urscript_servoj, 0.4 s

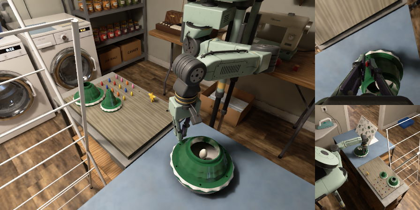R joints -76 101 80 97 -102 -98 97, 687 229 108, 0 0 -100, -87 49 0, 11. Torso joints 605. Base. Camera 1077 446 591, -59 -49 -63, -64 77 1
servoj([-1.3246, 1.7573, 1.4037, 1.6896, -1.7750, -1.7105, 1.6931])
rq_move(232)
set_torso([0.605])
set_base([0.000, 0.000, 0.0000])

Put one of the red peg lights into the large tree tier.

servoj([-1.3220, 1.7300, 1.4245, 1.7035, -1.7468, -1.6917, 1.6851])
rq_move(242)
set_base([0.000, 0.000, -0.0001])
